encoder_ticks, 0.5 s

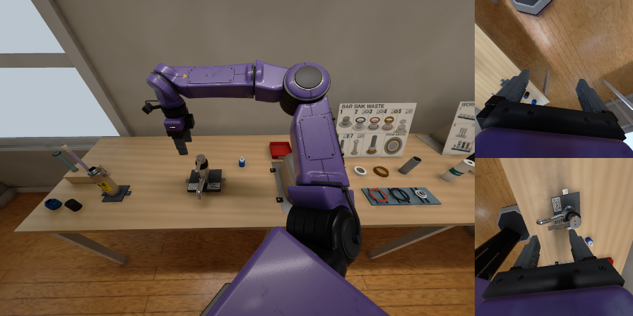R joints 136 41 51 90 90 104 -40, 530 -240 300, 0 0 -100, 69 -72 0, 58. L joints 164 -13 -28 90 49 -98 2, 476 343 400, 0 0 -100, 0 100 0, 94. Torso joints 708. Base. Head -46 45. Camera 106 -59 666, 48 -51 -71, -73 -69 0
3591,2516,2633,3075,3076,3230,1592,58,3910,1899,1724,3073,2607,934,2069,94,708,0,0,2048,1519,2565

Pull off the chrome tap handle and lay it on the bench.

3529,2554,2603,3043,3049,3165,2226,58,3909,1899,1724,3073,2607,934,2069,94,708,0,0,2048,1519,2565
